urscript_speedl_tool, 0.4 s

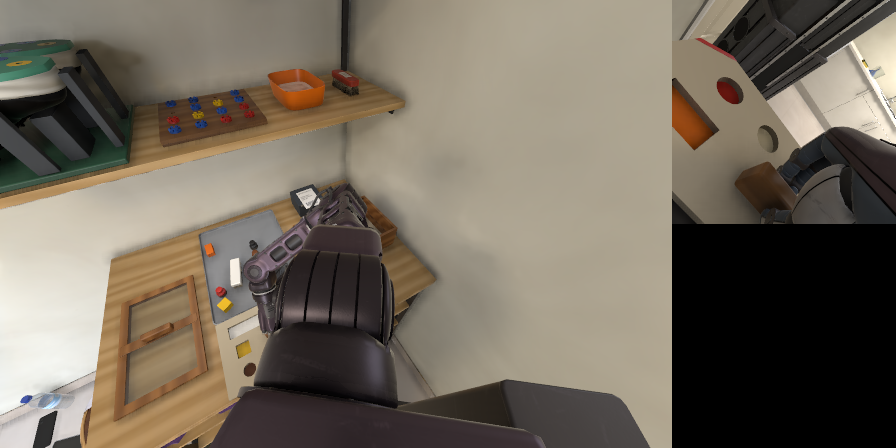R -167 673 196, -19 98 -10, 50 1 -87, 11, tips 13 27 104, 19 50 105, 5 50 105, -8 35 48, -18 35 43. Base. Head -83 49. Camera 754, 0 75 66, 100 0 0

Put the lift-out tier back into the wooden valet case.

speedl(in_tool([-0.033, 0.001, -0.028, 0.12, 0.02, 0.59]), a=5)
rq_move(255)
set_thumb([0.000, 0.000, 0.000])
set_index([0.000, 0.000, 0.000])
set_middle([0.000, 0.000, 0.000])
set_ring([-0.002, 0.002, -0.002])
set_little([0.000, 0.000, 0.000])
set_base([0.000, 0.000, 0.000])
set_head([0.00, 0.00])
